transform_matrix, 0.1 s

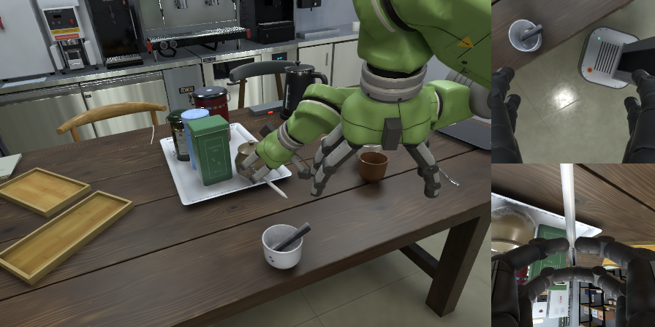R 578 -45 148, 65 -20 -73, 25 97 -5, 4, tips 18 -11 130, 18 9 131, -18 6 130, -18 -6 129. L 317 134 281, 3 -28 -96, -97 -24 4, 126, tips 18 74 147, 18 -74 147, -18 -74 147, -18 74 147. Camera 316 531 527, 38 -78 -49, -91 -40 -7
right matrix: -0.714 0.248 0.654 0.578 0.149 0.968 -0.204 -0.045 -0.684 -0.048 -0.728 0.148; gripper: 0.004; thumb: 0.018 -0.011 0.130; index: 0.018 0.009 0.131; middle: -0.018 0.006 0.130; ring: -0.018 -0.006 0.129
left matrix: 0.238 -0.971 0.034 0.317 -0.929 -0.238 -0.284 0.134 0.283 0.036 -0.958 0.281; gripper: 0.126; thumb: 0.018 0.074 0.147; index: 0.018 -0.074 0.147; middle: -0.018 -0.074 0.147; ring: -0.018 0.074 0.147

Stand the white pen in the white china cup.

right matrix: -0.635 0.118 0.764 0.562 0.031 0.991 -0.127 0.005 -0.772 -0.057 -0.633 0.161; gripper: 0.000; thumb: 0.018 -0.006 0.127; index: 0.018 0.001 0.126; middle: -0.018 -0.001 0.126; ring: -0.018 0.001 0.126
left matrix: 0.238 -0.971 0.035 0.317 -0.929 -0.238 -0.283 0.134 0.283 0.035 -0.958 0.281
